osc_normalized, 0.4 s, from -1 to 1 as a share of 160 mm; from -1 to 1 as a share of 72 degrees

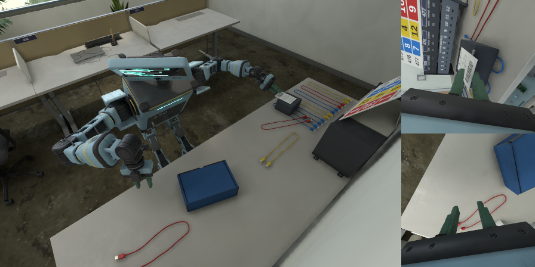R 531 -331 170, 16 -6 -99, 57 82 4, 40. L 399 672 85, 93 13 -34, -34 -4 -94, 18. Base. Camera 999 -352 912, -56 37 -74, 58 81 -4

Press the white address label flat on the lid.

[0.000, 0.000, 0.000, 0.000, 0.000, 0.000, 0.28, 0.000, 0.000, 0.000, 0.000, 0.000, 0.000, 1.00, 0.000, 0.000, 0.000]
